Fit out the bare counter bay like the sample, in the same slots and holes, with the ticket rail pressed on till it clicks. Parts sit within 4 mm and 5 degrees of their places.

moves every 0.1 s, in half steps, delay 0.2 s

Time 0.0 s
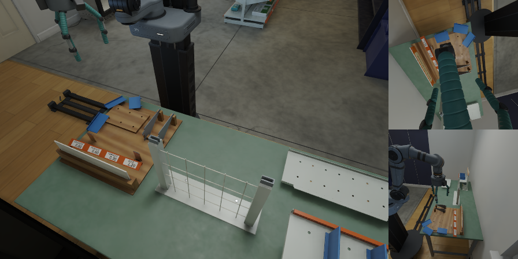C548 R407590428501600498498502600128e424508484

hold
B500502500
B500507498
B500514497
B500521495
B500527494
B500533492
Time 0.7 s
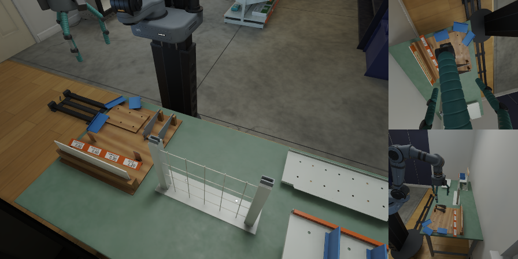C548 R410590427501600498499502600128e426508483

B499540491
B499545489
B499550488
B498555487
B497560486
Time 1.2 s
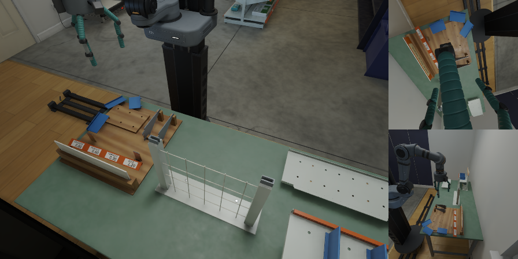C548 R425590420501600498502502600128e442508476

B496563485
B496566485
B495568484
B494570484
B493571484
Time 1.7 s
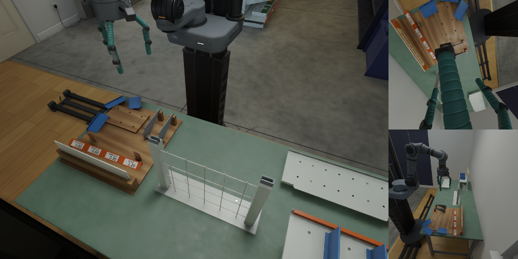C548 R452590407501600498508502600128e475508461

B491572483
B491572483
B490570483
B489568484
B489566485
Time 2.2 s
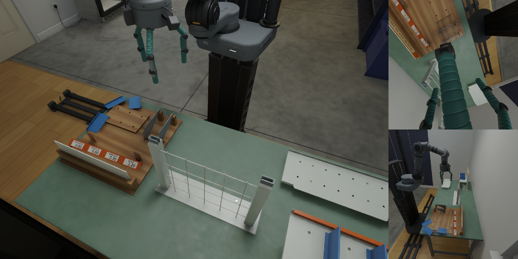C548 R478590395500600498514502599128e500508449

B489563485
B489560485
B488556487
B489552488
B490547489
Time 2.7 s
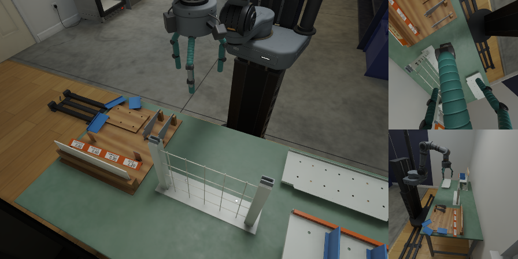C548 R506590383500600498520502598128e535508434

B490541490
B491535491
B493529493
B494523495
B495516496
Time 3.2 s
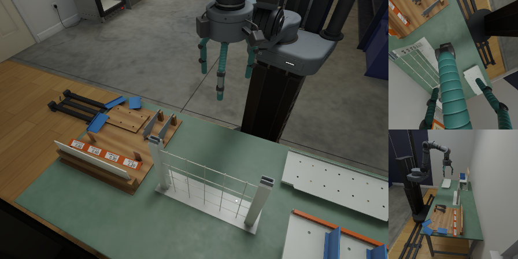C548 R522590377500600498524502597128e553508427

B498509497
hold
hold
hold
hold
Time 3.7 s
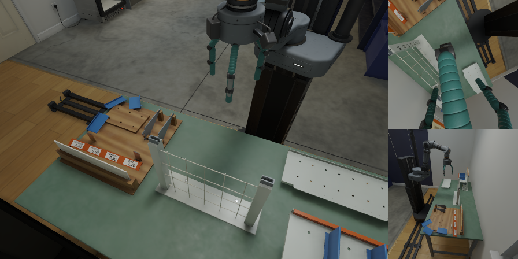C548 R525590375500600498524502597128e557508425

hold
hold
hold
hold
R500504500
R500516500e500514500
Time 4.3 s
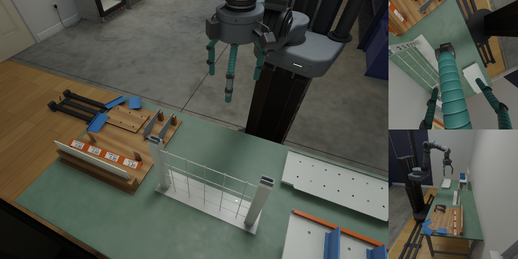C548 R525590375500600498524502597128e556508425

R500530500e500532500
R500542500e500542500
R500550500e500542500
R500550500e500542500
R500542500e500542500
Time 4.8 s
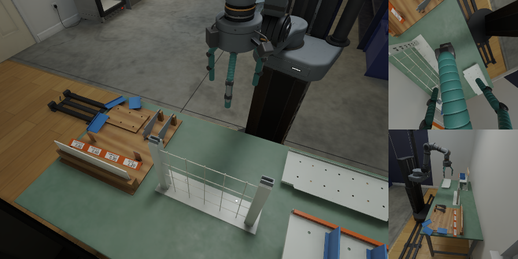C548 R525597375500600498524502597128e556516425

R500542500e500542500
R500540500e500542500
R500540500e500542500
R500542500e500542500
R500542500e500542500
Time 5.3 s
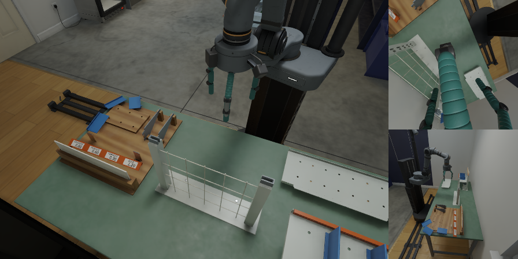C548 R525610375500600498524502597128e556528425

R500540500e500542500
R500532500e501542501
R500518500e501530501
hold
hold
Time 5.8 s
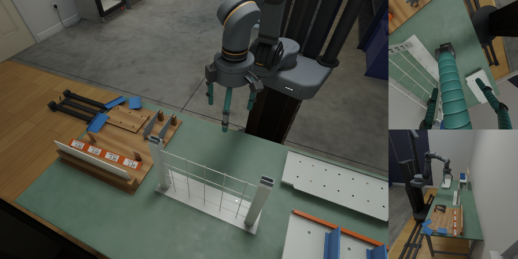C548 R525620375500600498524502597128e557538425

hold
hold
hold
R484514512496498504460
R463528526488494511460
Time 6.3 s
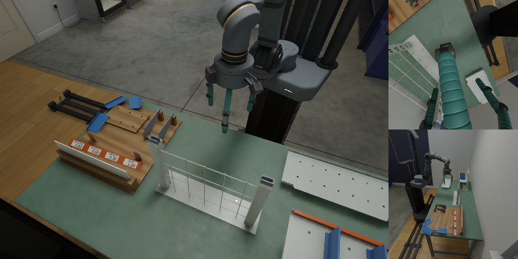C548 R525620375500600498524502597128e557538425

R443538543483490517460
R429546552480488522460
R424550558477488525460
R421550558477486525460
R421548561481486521460
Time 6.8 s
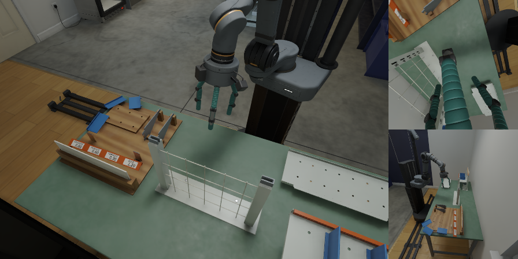C548 R510631386485597482514520597099e558537439

R421548561484488515460
R421550561488488511463
R421552564491486508500
R424554561495486503500
R425556559496488499500
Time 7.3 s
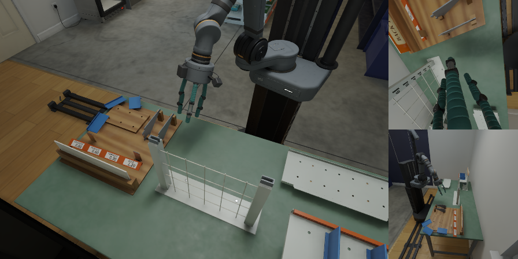C548 R491643401475591467499534594058e547537449

R429562549497488495500
R437564538497488495500
R454554518497490497500
R473540503497494500500
R490522496
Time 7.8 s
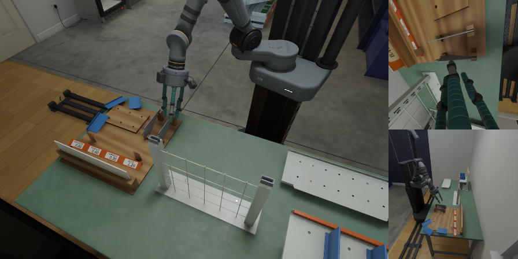C548 R471661415482591463489536593044e518548459

R497506497
hold
hold
hold
R494514495
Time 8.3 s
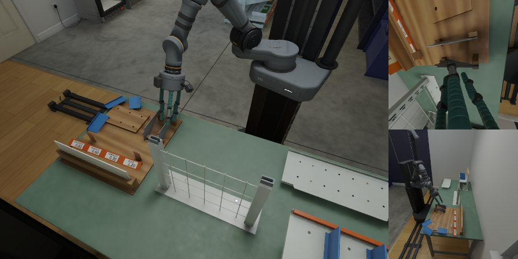C548 R470663415482591462488536592044e515551459

R488528489
R485536487499500501500
R485536487
R491530489
R494522489
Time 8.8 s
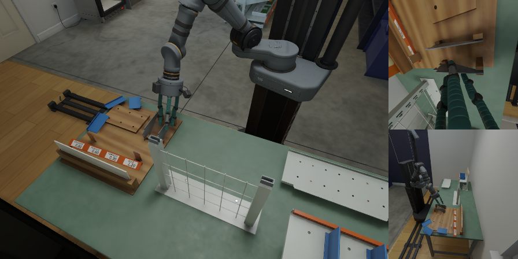C548 R468670413482591462488537592044e512555457

R497512495
hold
hold
R500500500500502500460
R500500500500502500460
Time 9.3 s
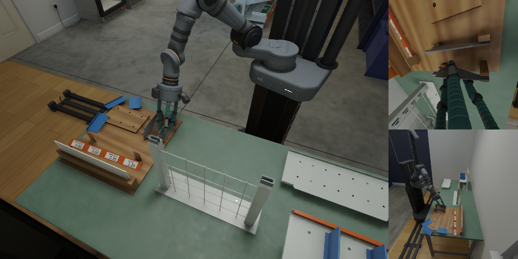C548 R466674411482590462488537592044e509559456

R501500499500500500460
R500500500500500500465
R500500500
hold
hold
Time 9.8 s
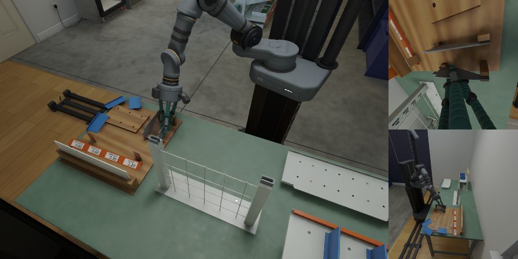C548 R466674411481590462489537592010e509559456

hold
hold
hold
R500498500
R500486500
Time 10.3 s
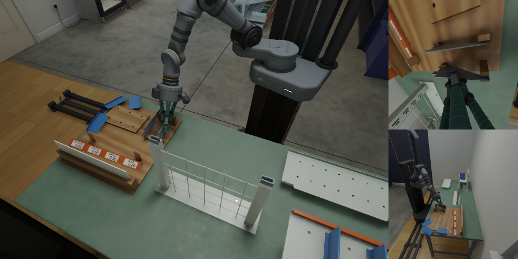C548 R466674411481591462489537592007e509559456

R500474500
R500466500
R500462500
R500468500
R500476500
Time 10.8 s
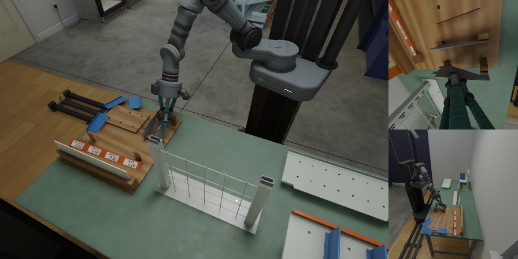C548 R466667411481590462489537592007e512554456

hold
R500496500
hold
hold
R506480487
R515458471
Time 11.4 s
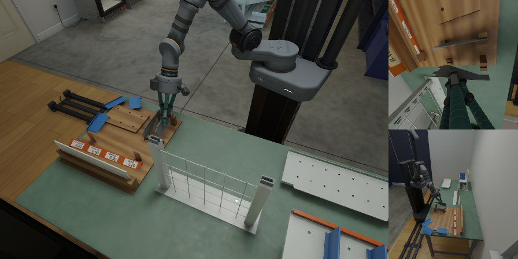C548 R466664411481590462489537592007e513552456

R530450446
R541450424
R546456412501498499500
R544460408
R540466407
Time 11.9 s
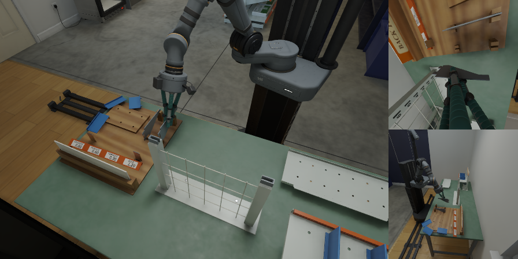C548 R475651395482591462488537592007e524545447

R535474410
R520486427500500500500
R506496449
R499500475
hold
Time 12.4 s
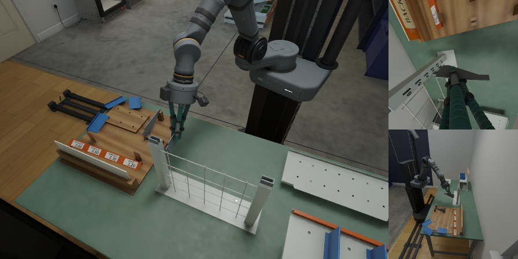C548 R482646375482591462488536592007e530544435

hold
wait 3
R500500500
hold
hold
R495500488500500503500
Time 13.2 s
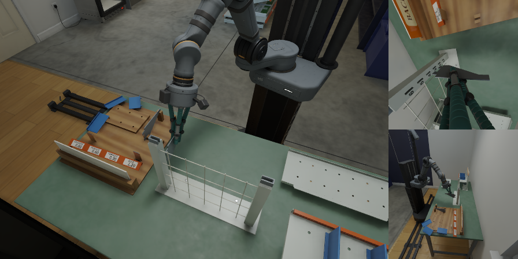C548 R482646373482591462488537592007e530545433

R490500475
R487500472
R487500478
R491502484499500501500
R495506488
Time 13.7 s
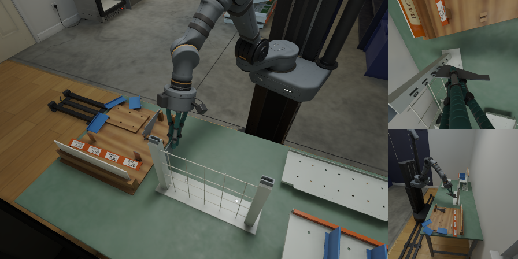C548 R479646368482591462488536592007e529546428

R497512492
R500514497
R500510500
hold
hold
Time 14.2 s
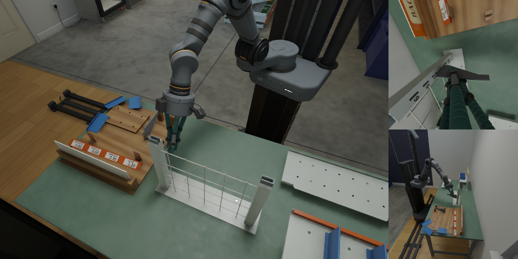C548 R479649367481590461488537592007e527548426

R500502500501500499519
hold
hold
hold
hold
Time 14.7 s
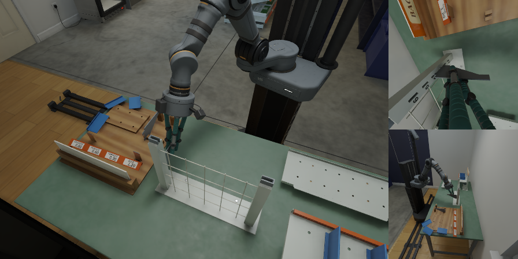C548 R479649366481591462488536592023e527548426

hold
R500496500
R505478510
R508458518
R511452521
R508458518
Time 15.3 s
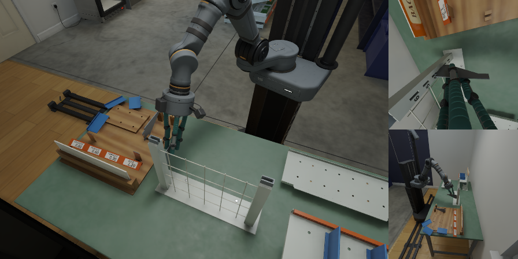C548 R479646368481591462488536592026e530546429

R505478510
hold
hold
hold
R498484514500500500518e501496520
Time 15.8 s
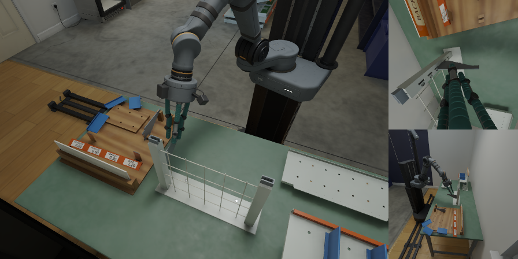C548 R481639371481590462488537592026e533543432

R493472532
R481472558
R469482574
R462500581
R459518584
